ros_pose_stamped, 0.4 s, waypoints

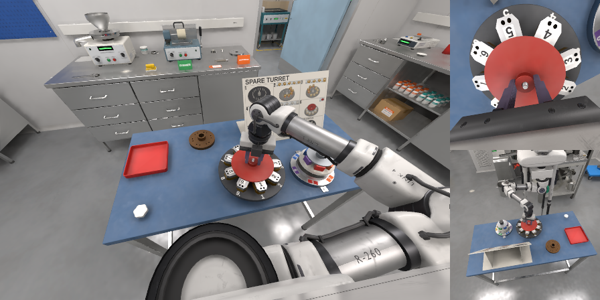R 577 -169 90, 0 1 -100, -34 -94 -1, 35. Base. Head -9 49. Camera 247 -11 550, 65 -10 -75, -15 -99 0
pose: {position: {x: 0.5774, y: -0.1686, z: 0.0897}, orientation: {x: -0.985, y: 0.170, z: 0.000, w: 0.003}}
gripper: {position: 0.0350}
base: {forward: 0.0000, left: 0.0000, turn_left: 0.000}
head: {pan: -0.149, tilt: 0.851}

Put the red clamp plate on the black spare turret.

pose: {position: {x: 0.5774, y: -0.1685, z: 0.0893}, orientation: {x: -0.986, y: 0.167, z: 0.005, w: 0.000}}
gripper: {position: 0.0500}
base: {forward: 0.0001, left: -0.0001, turn_left: 0.000}
